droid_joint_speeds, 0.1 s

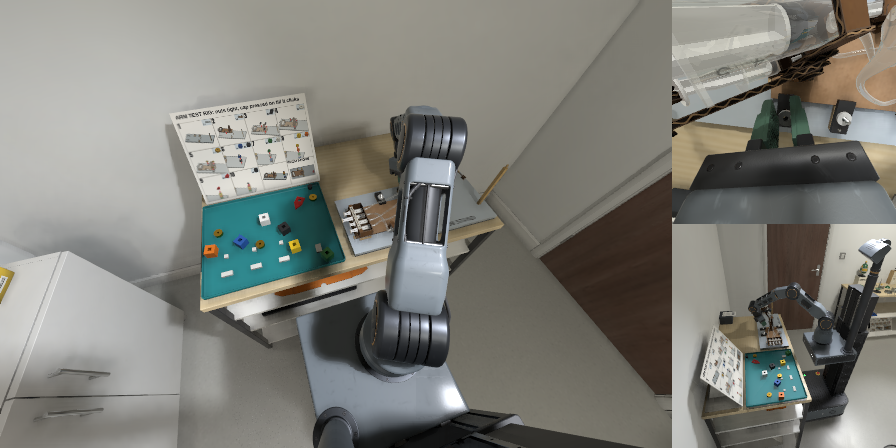R joints 25 47 77 -16 76 147, 482 -255 84, -41 -10 -91, -25 97 0, 18. Torso joints 466. Base. Camera 8 145 682, 54 -17 -82, -30 -95 0

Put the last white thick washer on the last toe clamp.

[0.02, 0.03, -0.06, 0.04, 0.05, -0.02, 1.00, 0.000, 0.000, 0.000, 0.00]
